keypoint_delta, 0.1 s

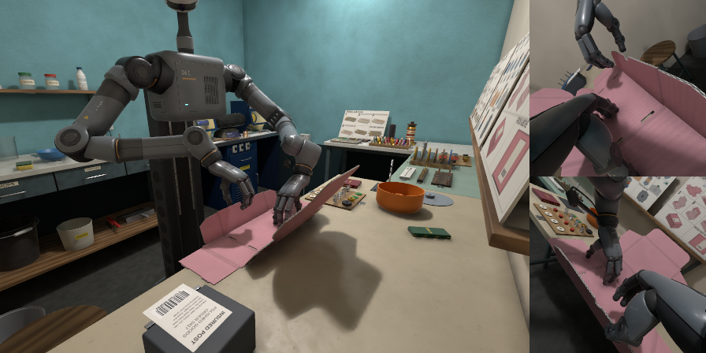R -84 301 715, 6 100 -2, 95 -6 -31, 40, tips 17 19 123, 26 76 125, 6 76 124, -15 76 121. L 79 368 754, 6 99 -8, 64 2 76, 96, tips 17 13 121, 29 -106 123, 6 -108 124, -18 -106 121. Base. Camera 1204, 0 30 96, 100 1 0

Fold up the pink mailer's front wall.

R480479477490499499501501505t500499500i500500500m500501500r500500500 L499514499496497500506502512t500495501i500500500m500506502r500500500 B500500500
